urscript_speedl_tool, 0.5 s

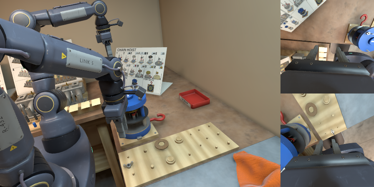R -117 370 473, 0 100 0, -11 0 -99, 30. L -191 211 892, 0 100 0, 29 0 -96, 62. Base. Camera 525, -7 45 89, 99 16 0

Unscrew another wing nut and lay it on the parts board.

speedl(in_tool([0.003, -0.184, -0.137, 0.00, -0.01, 1.14]), a=5) # right
rq_move(186) # right
speedl(in_tool([0.000, 0.000, 0.000, 0.00, 0.00, 0.00]), a=5) # left
rq_move(112) # left
set_base([0.000, 0.000, 0.000])
